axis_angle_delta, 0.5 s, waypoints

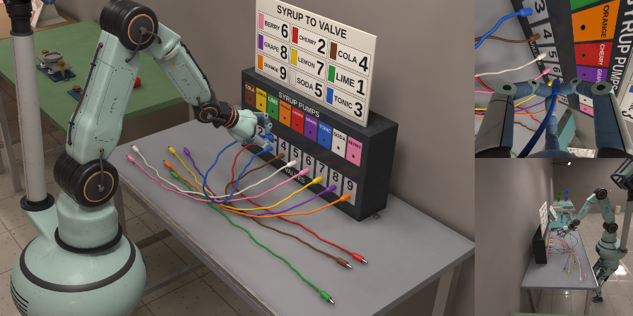R 548 -4 203, 77 -13 -62, 38 -69 61, 11, tips 0 -13 130, 14 8 134, -12 1 130. Base. Camera -477 -1204 1101, 52 68 -52, 79 -61 0

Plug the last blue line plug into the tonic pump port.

position: 4.5 -9.0 1.3; rotation: -0.20 0.19 -0.96 8.7; gripper: 0.0; thumb: 0.0 0.7 -0.4; index: -0.8 -0.7 -0.8; middle: 1.0 -0.2 -0.6
base: 0.0 0.0 0.0
